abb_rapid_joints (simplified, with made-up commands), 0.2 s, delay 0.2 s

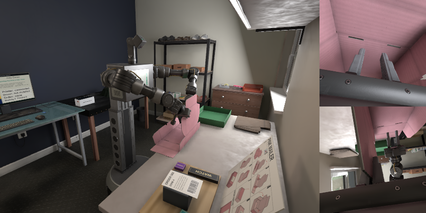R joints 99 33 -123 95 -9 26 72, 568 -59 978, 0 82 -58, -100 -5 -7, 3. L joints 90 38 -124 112 -35 -7 70, 464 169 813, 6 -39 -92, 100 6 4, 34. Torso joints 729. Base. Camera 978 -995 1374, -53 79 -31, 83 55 0
T_ROB_R: MoveAbsJ [99.3,32.6,-122.8,95.3,-8.6,25.7,72.5], v10, fine, tool0;
T_ROB_R: g_MoveTo 2.6;
T_ROB_L: MoveAbsJ [90.3,37.5,-123.5,112.2,-35.2,-7.1,70.4], v10, fine, tool0;
T_ROB_L: g_MoveTo 34.5;
Set_torso [729.4];
Set_base [0.0,0.0,0.0];

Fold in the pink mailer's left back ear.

T_ROB_R: MoveAbsJ [99.1,32.3,-123.1,94.9,-8.8,25.6,72.3], v10, fine, tool0;
T_ROB_R: g_MoveTo 0.0;
T_ROB_L: MoveAbsJ [87.9,50.9,-120.6,102.2,-32.4,8.9,52.5], v300, fine, tool0;
T_ROB_L: g_MoveTo 7.1;
Set_torso [730.6];
